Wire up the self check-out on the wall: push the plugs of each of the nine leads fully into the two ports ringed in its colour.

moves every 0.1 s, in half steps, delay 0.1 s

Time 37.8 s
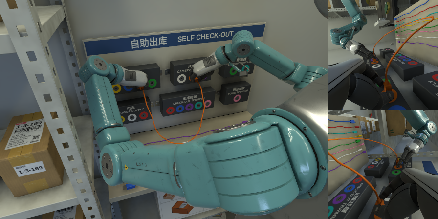C533 R530587441481577561405500470002t515534623i516558625m506544565e625578414 L474586429499559581400506494000t521461622i516438626m507455563e475591337

R498504514m500501498
R499504519
R499504523i509458472
R498504530
R497504533
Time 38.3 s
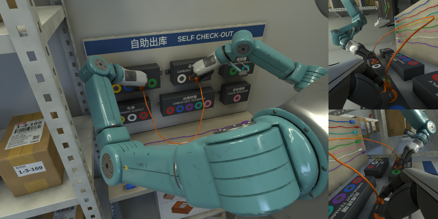C533 R529587442480577561405500470002t517535623i517558625m506545563e625578414 L474586429499559581400506494000t521461622i516438626m507455563e475591337

R497504538
R500506541
R502508542
R502508542
R502508542
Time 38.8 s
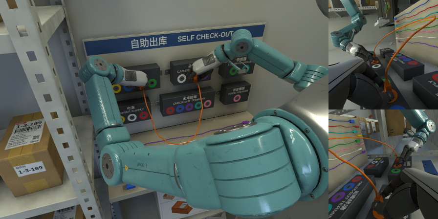C533 R529586444480577560405500469000t522537623i516560625m506545563e624577414 L474586429498559581400506494000t521461622i516438626m507455563e476590337

R503510540
hold
R502510538
hold
hold
R501506529495504502500
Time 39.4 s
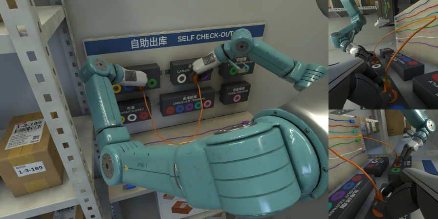C533 R529586445480577560405500468000t524539622i516561626m506545563e624577414 L474586429498559581400506494000t521461622i516438626m507455563e476590337

R503502523488502503500
R503500525483502504500
R503498525483500504500t499536478i510454471
R503500523495496502500
R503504523509492499500
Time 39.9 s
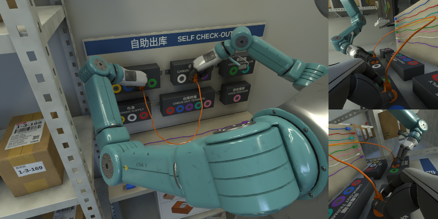C533 R530586445477583550406494466000t523539622i516562626m506545563e624576414 L474586429499559581400506494000t521461622i516438626m507455563e475591337

R502506520519496495500
R500508520522504490500
R496508520516514487500
R495506522505520487500
R496504524495516491500
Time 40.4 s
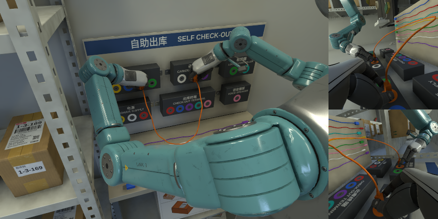C533 R529586444485578560405507468000t524540622i515562626m506545563e622575414 L474586429498559581400506494000t521461622i516438626m507455563e475590337

R498502530487508499500
R501504533490500509500
R504506536497496512500
R503508538502498510500
R501508539
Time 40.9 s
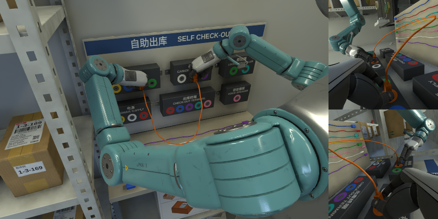C533 R529586445480581554406500465000t526540621i515562626m506545563e623575414 L474586429498559581400506494000t521461622i516438626m507455563e476590337

R501508539
hold
hold
hold
R500506520t497519492i505473490
R499504508t499500500i500499500
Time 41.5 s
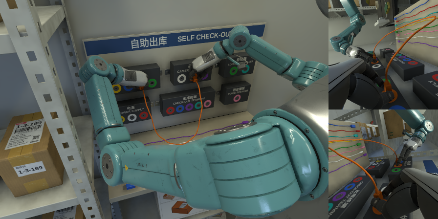C533 R529586446480581555406500465000t527541621i515563626m506545563e623575414 L474586429498559581400506494000t521461622i516438626m507455563e476590337

R499504508t500499500i500501500
Rt500499499i500502499
R499506508t500499499i500501499
Rt500498500i501502500
R500506496502502501500t500497500i501503500
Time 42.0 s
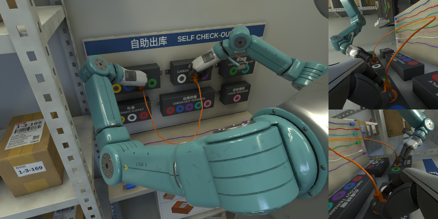C533 R529586446481581556406500467003t527537621i515566626m506545563e623576414 L474586429499559581400506494000t521461622i516438626m507455563e475591337

R502506486504502502500i500503500
R501506477506502502500t499498500i499500500m500500501
R502506475506504502500
R501506477504504502500i500499500
R501506481504502502500t497498502i501499500m500499503
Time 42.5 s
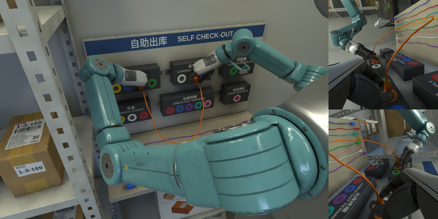C533 R530587440481578560405500470007t526534621i515568626m506545564e625579413 L474586429499559581400506494000t521461622i516438626m507455563e475591337

R499504491t493496503i500499500m500499505
Rt492495502m500501505
Rt493496501i499499499m500500505
R498504506i500499500m500499505
Rt497501501i500496500m500499505
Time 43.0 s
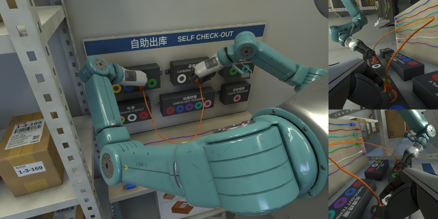C533 R530587438480577561405500470011t517529624i515567625m506544570e626580413 L474586429499559581400506494000t521461622i516438626m507455563e475591337

R500502506t498504500i500495500
R501500507499502497500t499504500i501493500
Rt500505500i501494500
Rt500504500i501494500
Rt500504500i501494500
